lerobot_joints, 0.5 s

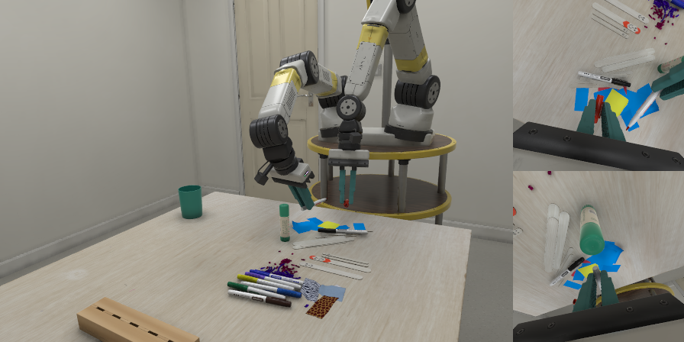R joints -6 72 2 50 1 89 23, 646 -31 84, -52 13 -85, -24 -97 0, 11. L joints -17 40 -2 123 -74 14 -79, 558 55 80, 26 5 -96, 27 -96 3, 13. Camera 1534 377 424, -82 -52 -24, -53 85 -5
{"right_j1.pos": -5.7, "right_j2.pos": 72.4, "right_j3.pos": 2.0, "right_j4.pos": 49.7, "right_j5.pos": 1.3, "right_j6.pos": 88.6, "right_j7.pos": 22.9, "right_grip.pos": 10, "left_j1.pos": -16.6, "left_j2.pos": 40.4, "left_j3.pos": -2.3, "left_j4.pos": 123.2, "left_j5.pos": -73.7, "left_j6.pos": 14.3, "left_j7.pos": -78.9, "left_grip.pos": 12}

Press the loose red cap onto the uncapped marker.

{"right_j1.pos": -5.7, "right_j2.pos": 72.4, "right_j3.pos": 2.0, "right_j4.pos": 49.7, "right_j5.pos": 1.3, "right_j6.pos": 88.6, "right_j7.pos": 22.9, "right_grip.pos": 0, "left_j1.pos": -22.1, "left_j2.pos": 37.5, "left_j3.pos": -4.4, "left_j4.pos": 131.2, "left_j5.pos": -90.2, "left_j6.pos": 8.7, "left_j7.pos": -78.1, "left_grip.pos": 0}
